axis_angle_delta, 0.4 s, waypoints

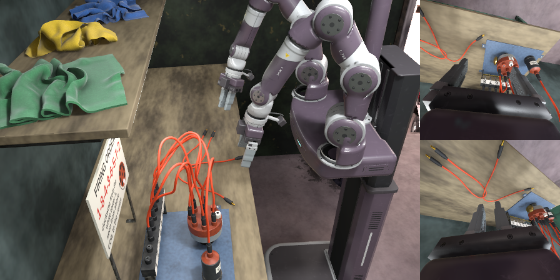R 384 -236 1076, 30 25 -92, -64 77 0, 24. L 339 113 1101, 26 0 -97, 0 100 0, 94. Base. Camera 427 1042 1831, 2 -81 -58, -100 2 -6

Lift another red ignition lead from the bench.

right position: 0.0 -0.1 0.0
left position: 0.0 -0.1 0.0
base: 1.0 -10.7 -0.1
